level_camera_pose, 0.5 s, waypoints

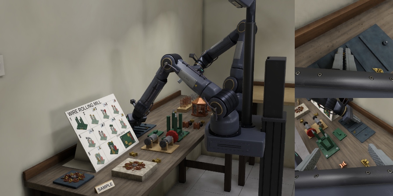R 224 393 2170, -66 61 -45, -50 9 86, 110. L -107 640 2075, -31 69 65, 91 0 42, 4. Camera 670, 0 22 98, 100 2 0
R556598792434561455450509586110 L473660769469569565591500542004

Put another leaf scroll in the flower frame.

L475623747457565563583500556005
